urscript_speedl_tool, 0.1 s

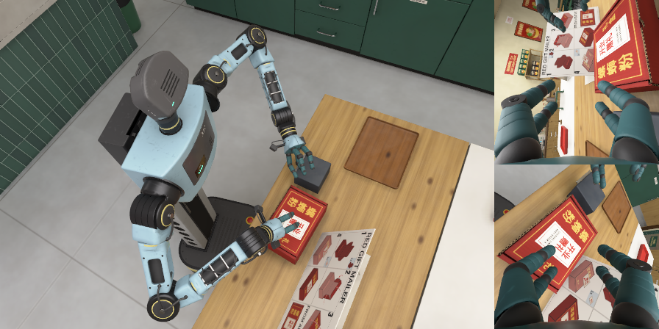R 6 1108 378, 45 75 49, 81 -58 13, 59, tips 18 -37 131, 19 38 131, -19 38 131, -19 -38 131. L 85 1108 578, 30 29 -91, -32 93 19, 59, tips 18 38 131, 19 -38 131, -19 -37 131, -19 38 131. Base. Camera 2088, -10 87 48, 99 11 0

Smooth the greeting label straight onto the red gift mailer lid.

halt
